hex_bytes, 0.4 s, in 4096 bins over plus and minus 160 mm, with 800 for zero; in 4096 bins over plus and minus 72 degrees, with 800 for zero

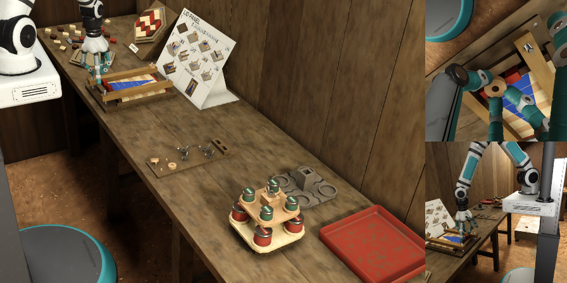R -411 903 1806, 1 100 -1, 85 0 53, 21, tips 0 -20 146, 89 -29 145, 11 14 146, -11 15 146, -89 -29 146. Base. Camera 1827, 3 56 83, 100 -5 0

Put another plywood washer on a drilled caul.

A9A7D77E17FE805821F5B800800800800800800800800800800800800800800800800800800
